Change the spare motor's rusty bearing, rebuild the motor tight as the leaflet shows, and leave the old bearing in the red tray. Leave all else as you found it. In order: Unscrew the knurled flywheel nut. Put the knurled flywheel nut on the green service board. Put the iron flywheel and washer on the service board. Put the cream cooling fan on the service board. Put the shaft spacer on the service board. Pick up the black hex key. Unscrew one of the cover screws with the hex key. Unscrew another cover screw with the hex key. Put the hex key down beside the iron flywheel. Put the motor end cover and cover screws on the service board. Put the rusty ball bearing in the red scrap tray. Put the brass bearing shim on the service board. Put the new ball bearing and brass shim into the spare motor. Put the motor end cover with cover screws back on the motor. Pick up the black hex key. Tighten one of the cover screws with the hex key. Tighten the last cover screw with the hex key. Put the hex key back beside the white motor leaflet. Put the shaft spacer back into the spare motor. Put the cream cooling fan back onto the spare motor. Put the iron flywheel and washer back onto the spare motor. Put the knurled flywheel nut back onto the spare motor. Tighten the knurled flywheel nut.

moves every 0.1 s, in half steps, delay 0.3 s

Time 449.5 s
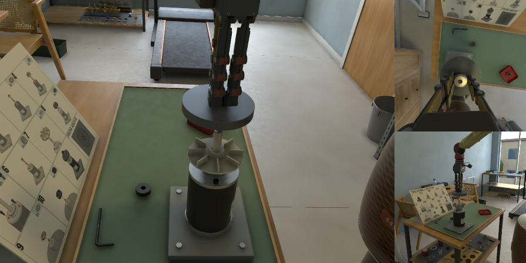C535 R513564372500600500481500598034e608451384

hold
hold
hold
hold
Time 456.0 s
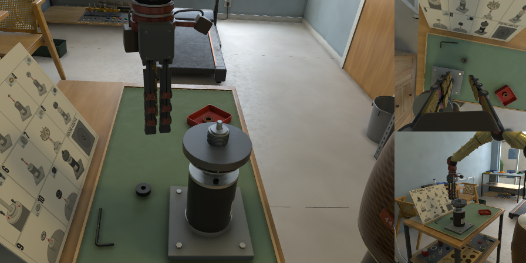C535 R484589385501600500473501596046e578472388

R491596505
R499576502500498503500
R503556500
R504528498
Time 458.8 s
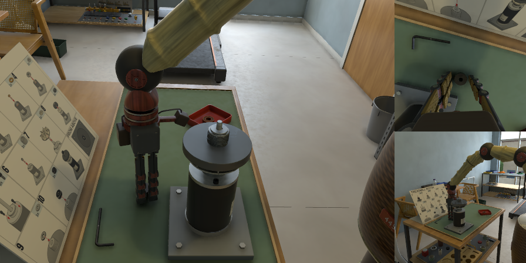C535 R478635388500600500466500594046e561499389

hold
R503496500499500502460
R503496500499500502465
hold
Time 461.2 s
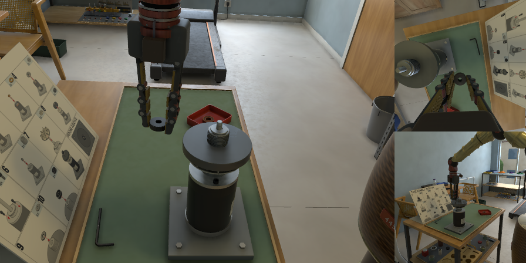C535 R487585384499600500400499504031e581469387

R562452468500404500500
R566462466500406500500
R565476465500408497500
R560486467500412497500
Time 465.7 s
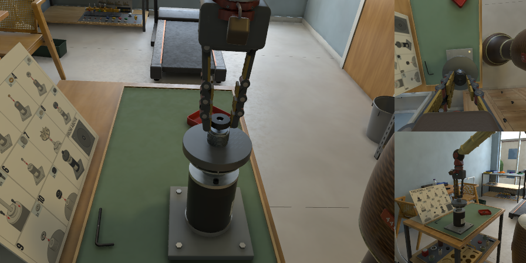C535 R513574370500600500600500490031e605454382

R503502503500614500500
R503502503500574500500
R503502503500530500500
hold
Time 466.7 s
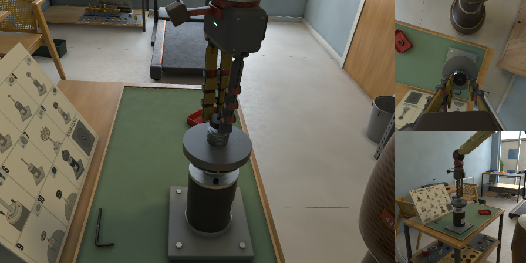C535 R513574370500600500535500406031e605454382

hold
hold
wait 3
R503496503500496500500
R503498503500460500500
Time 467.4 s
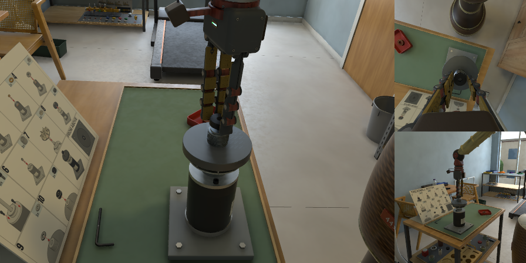C535 R513575370500600500535500406041e605454382

R503500503500412500500
R504500501500386500500
R504498501500380500500
R502496501500378500500
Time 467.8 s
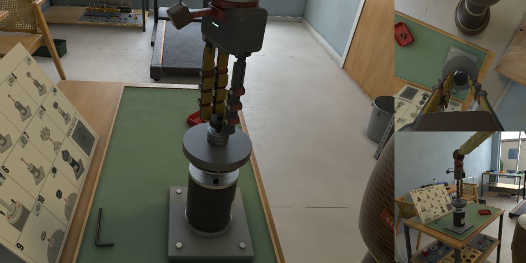C535 R513575370500600500553500415042e605454382

R502498501500378500500
R502498501500378500500
R502498501500380500500
R502496501500380500500
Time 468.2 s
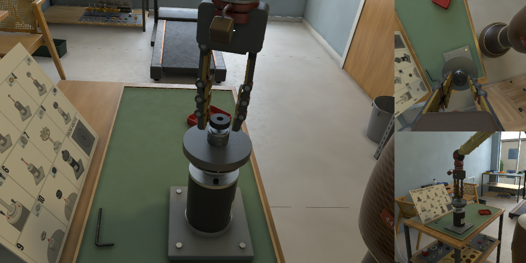C535 R513575370500600500597500477042e605454382

R503496503500378500500
R503496503502378501500
R502496501502378501500
R503498500500378500500
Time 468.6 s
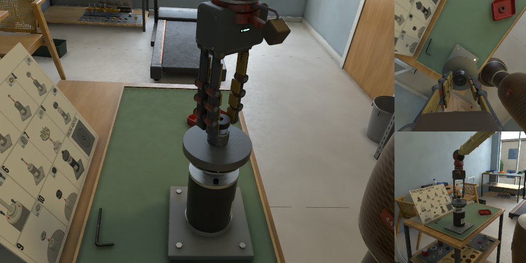C535 R513575370500600500579500561042e604454382

R502498501500380500500
R502498501500380500500
R502496501500378500500
R502496501500378500500
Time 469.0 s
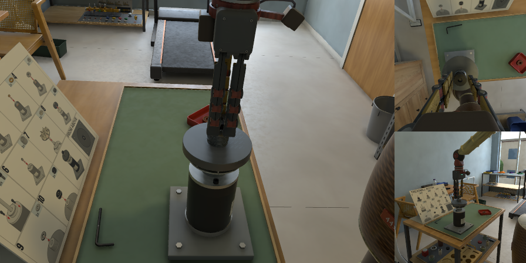C535 R513575370500600500489500599042e605454382

R502496501502378501500
R502498501502380501500
R503498500500380500500
R503498500500378500500
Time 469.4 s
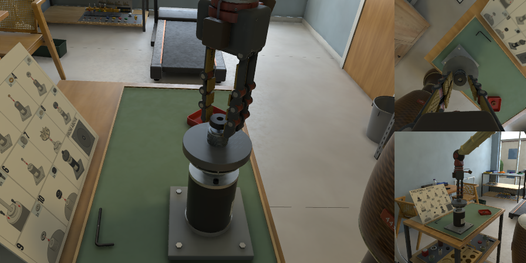C535 R513575370500600500416500554042e605454382

R502496501500378500500
R503496503500378500500
R503496503500378500500
R502496501502380501500
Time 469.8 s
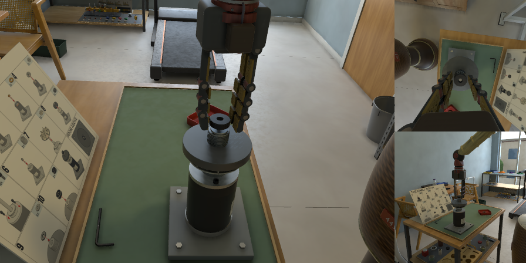C535 R513575370500600500405500468042e604454382

R502496501500382503460
R503498500500418500460
R503498500500466500460
hold
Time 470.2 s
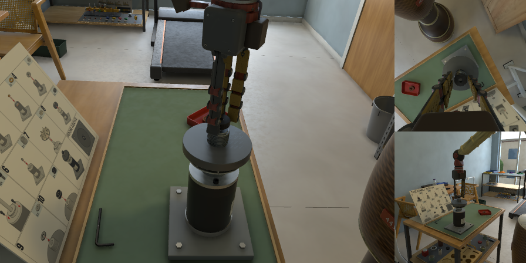C535 R513575370500600500466500406042e605454382

hold
R503496503500500500465
hold
hold
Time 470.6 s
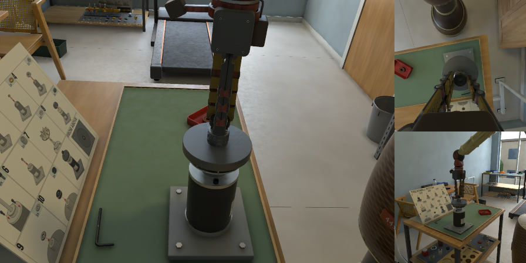C535 R513575370500600500491500400032e605454382

hold
hold
R503496503500504500500
R503496503500542500500
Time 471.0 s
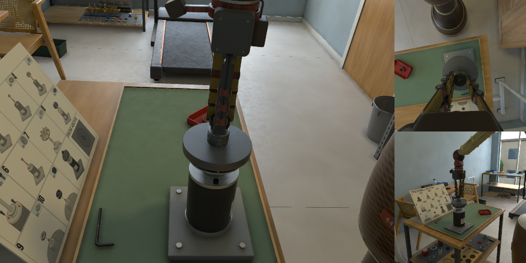C535 R513575370500600500491500400031e605454382

R503496503498588499500
R503496503498614499500
R503496503500622500500
R503496503500624500500
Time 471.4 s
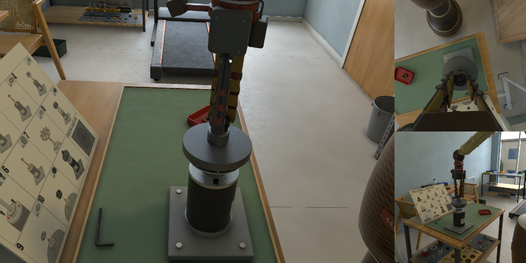C535 R513575370500600500471500404031e605454382

R503496503497624500500
R503496503499622502500
R503496503500622500500
R503496503500624500500
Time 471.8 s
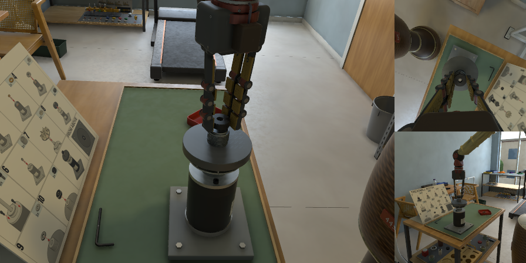C535 R513575370500600500407500462031e605454382

R503496503499624502500
R504496501499624502500
R504496501500624500500
R504496501498622499500
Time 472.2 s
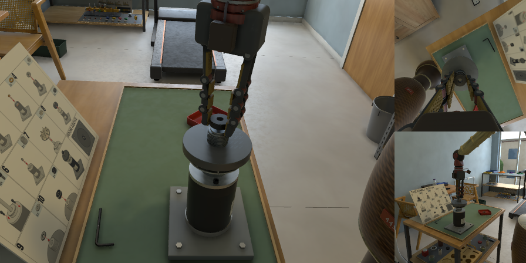C535 R513575370500600500413500549031e605454382

R504496501498622499500
R504496501500622500500
R504496501498624499500
R504496501497624500500
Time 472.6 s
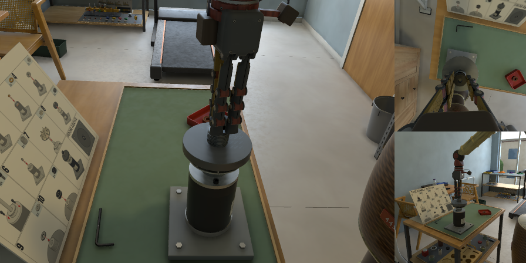C535 R513575370500600500483500599031e605454382

R504496501499622502500
R504496501499622502500
R502496501497622500500
R502496501497624500500
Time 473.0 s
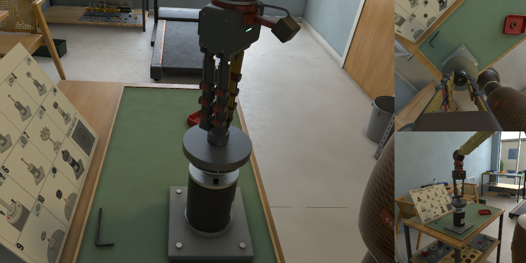C535 R513575370500600500567500574031e605454382

R502496501499624502500
R502496501500622500500
R502496501500620500500
R503496503500620500500
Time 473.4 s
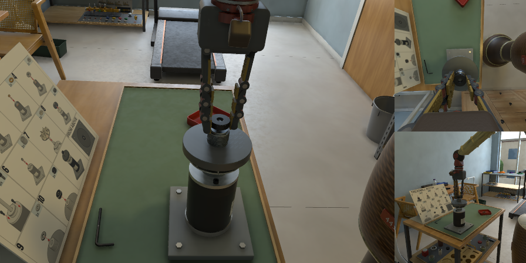C535 R513575370500600500600500493031e605454382

R503496503500618500500
R503496503500582500500
R503496503500534500500
hold
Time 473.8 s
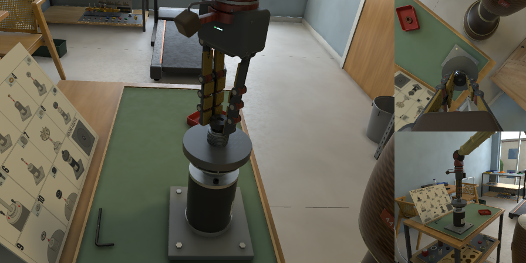C535 R513575370500600500567500425031e605454382

R503496503500500500500
R503496503500500500511
hold
hold
hold
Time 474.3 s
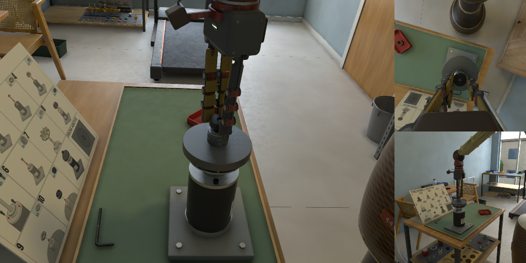C535 R513576370500600500535500406031e605454382

hold
hold
R500498500500496500500
R502498501500460500500
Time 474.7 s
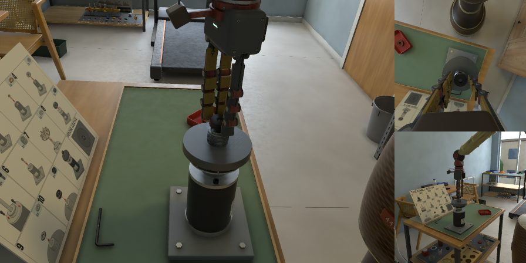C535 R514575370500600500535500406042e605454382

R502496501500412500500
R503496500500386500500
R503496500500380500500
R503498503500378500500
